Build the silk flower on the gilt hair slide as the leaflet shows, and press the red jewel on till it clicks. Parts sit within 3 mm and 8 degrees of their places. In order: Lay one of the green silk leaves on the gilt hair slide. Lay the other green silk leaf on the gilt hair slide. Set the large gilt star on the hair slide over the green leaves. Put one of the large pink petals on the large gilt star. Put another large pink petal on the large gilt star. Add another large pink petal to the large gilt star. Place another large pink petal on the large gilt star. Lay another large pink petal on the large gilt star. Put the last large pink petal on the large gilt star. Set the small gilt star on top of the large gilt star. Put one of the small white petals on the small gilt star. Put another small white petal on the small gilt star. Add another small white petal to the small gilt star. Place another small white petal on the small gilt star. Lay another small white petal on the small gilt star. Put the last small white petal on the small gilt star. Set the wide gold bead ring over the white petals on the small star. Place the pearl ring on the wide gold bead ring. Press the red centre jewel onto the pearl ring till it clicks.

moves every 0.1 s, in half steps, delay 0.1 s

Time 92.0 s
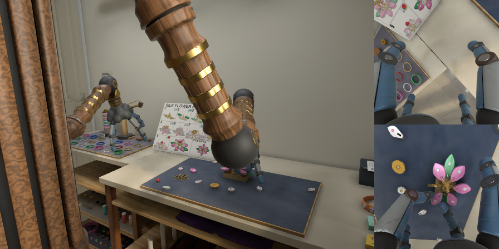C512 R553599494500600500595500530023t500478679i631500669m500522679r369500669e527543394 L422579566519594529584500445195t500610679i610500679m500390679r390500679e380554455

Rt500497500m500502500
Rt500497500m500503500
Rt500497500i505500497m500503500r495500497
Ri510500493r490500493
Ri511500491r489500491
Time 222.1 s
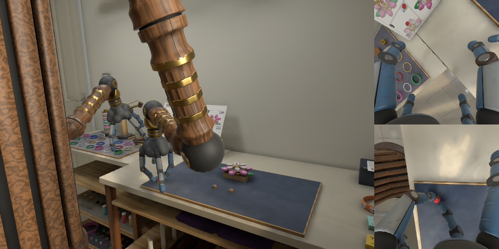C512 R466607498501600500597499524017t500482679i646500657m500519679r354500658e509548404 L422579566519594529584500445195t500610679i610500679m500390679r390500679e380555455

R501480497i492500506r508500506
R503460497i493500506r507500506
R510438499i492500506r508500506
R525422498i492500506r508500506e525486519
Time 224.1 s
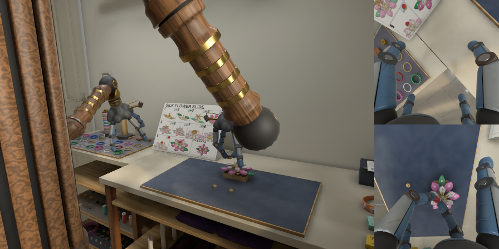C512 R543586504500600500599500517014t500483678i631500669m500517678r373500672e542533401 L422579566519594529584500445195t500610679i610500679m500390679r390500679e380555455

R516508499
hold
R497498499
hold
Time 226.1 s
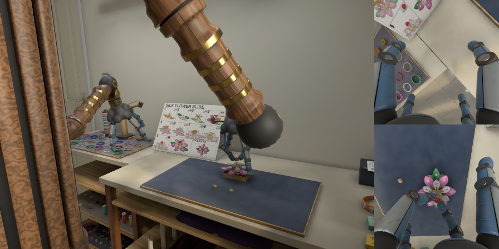C512 R548589504501600500599499517014t500483678i631500669m500517678r373500672e543533401 L422579566518594529584500445195t500610679i610500679m500390679r390500679e380555455

R497508499
R499508498
R499508498
R499508498
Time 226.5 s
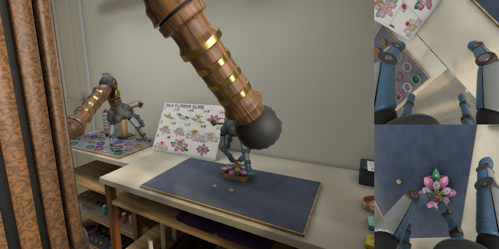C512 R548591504501600500599499517014t500483678i631500669m500517678r373500672e542533400 L422579566518594529584500445195t500610679i610500679m500390679r390500679e380555455

R497506499
hold
hold
Rt500505498m501495498
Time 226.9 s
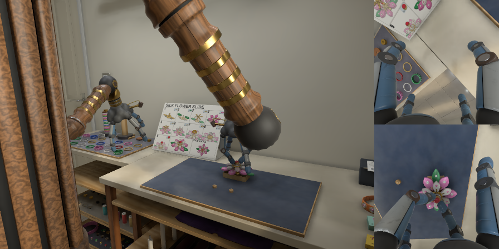C512 R548592504501600500599499517014t500483678i631500669m500517678r373500672e541533400 L422579566519594529584500445195t500610679i610500679m500390679r390500679e380555455

R499502498t500507496i502500499m501491495r504500502
Rt500508496i500500499m501490495r506500503
R499504498i499500500r507500504
R499506498i497500502r507500503
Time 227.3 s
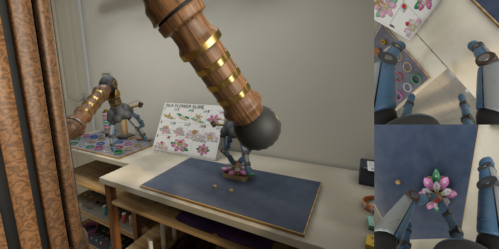C512 R548593504501600500599499517013t500484678i631500670m500517678r378500674e541533400 L422579566519594529584500445195t500610679i610500679m500390679r390500679e380555455

R499506498i492500505
R499508498
Ri496500503r502500501
Ri497500501
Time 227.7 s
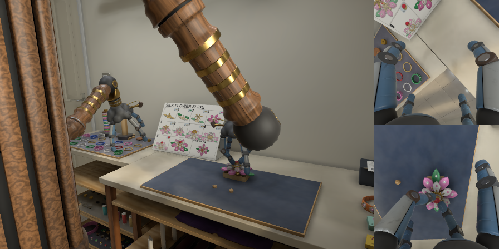C512 R548593504501600500599499517013t500484678i624500674m500517678r383500676e541534400 L422579566519594529584500445195t500610679i610500679m500390679r390500679e380555455

hold
Ri502500499m500490495
R499498498i498500501
hold
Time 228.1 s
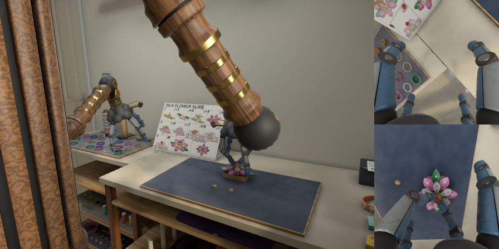C512 R548593504501600500599499517013t500484678i625500673m500517678r384500677e541534400 L422579566519594529584500445195t500610679i610500679m500390679r390500679e380555455

Ri501500499
Ri500500499
R499498498i499500500
hold
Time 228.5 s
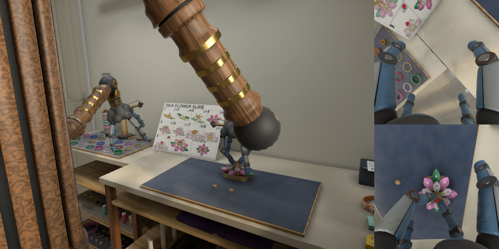C512 R548593504501600500599499517013t500484678i621500675m500517678r384500677e541534400 L422579566519594529584500445195t500610679i610500679m500390679r390500679e380555455

Ri495500502
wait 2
Rt500504498i499500500m500495498
Rt500499500i503500499m500499500
Ri503500499m500501500
Rt500498500m500502500
Rt500498500m500503500
Rt500497500m500503500
Rt500496500m500504500
Ri508500495r490500495
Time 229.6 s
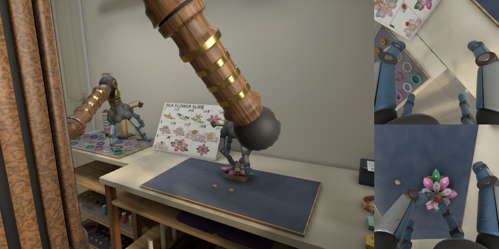C512 R548593504501600500599499517021t500480678i620500675m500520679r384500677e541534400 L422579566518594529584500445195t500610679i610500679m500390679r390500679e380555455

Ri517500490r480500489
Rt500498500i516500490r480500488
R497492499i515500489m500501500r481500488
R499478498i511500491r487500490
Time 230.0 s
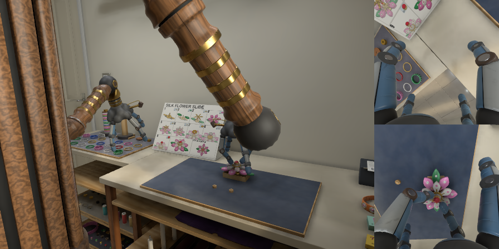C512 R548592504501600500599499517026t500477678i635500666m500523679r366500667e541534400 L422579566518594529584500445195t500610679i610500679m500390679r390500679e380555455

R499454498i509500493r491500493
R499428498r495500496
R500412494501500502500i503500498e533474511
R502408487r499500499e558454503
